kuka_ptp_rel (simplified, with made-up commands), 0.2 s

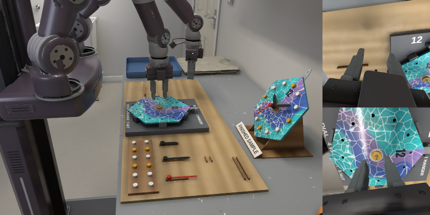R joints -35 23 30 99 0 27 119, 363 23 112, 1 1 -100, 100 10 1, 34. L joints 0 38 19 78 0 44 -18, 526 192 130, 0 0 -100, -30 -95 0, 51. Torso joints 722. Base. Camera 262 -889 530, 11 88 -46, 99 -12 0

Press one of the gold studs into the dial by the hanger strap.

R: PTP_REL {A1 0.04, A2 -0.94, A3 -0.46, A4 0.43, A5 0.01, A6 0.98, A7 -0.05}
